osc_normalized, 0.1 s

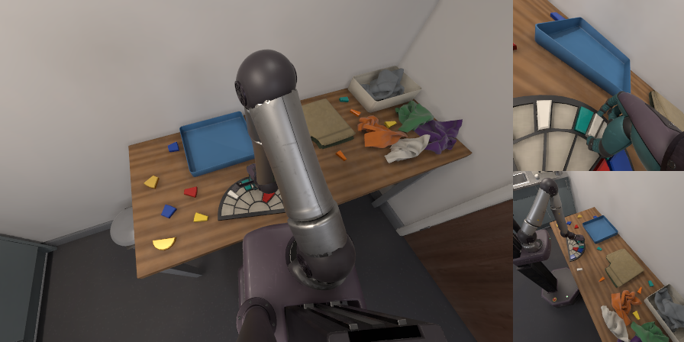R 397 136 26, 0 2 -100, 97 23 0, 27, tips 15 18 124, 15 75 125, 6 45 63, -10 43 56, -22 41 51. Base. Camera 8 151 803, 49 -4 -87, -7 -100 0

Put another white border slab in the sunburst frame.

[0.000, 0.000, 0.000, 0.000, 0.000, 0.000, 0.47, 0.000, -0.032, 0.000, -0.007, 0.031, 0.000, 0.000, 0.000, 0.000, 0.000, 0.000, 0.000, 0.000, 0.000, 0.000, 0.000, 0.000, 0.000]
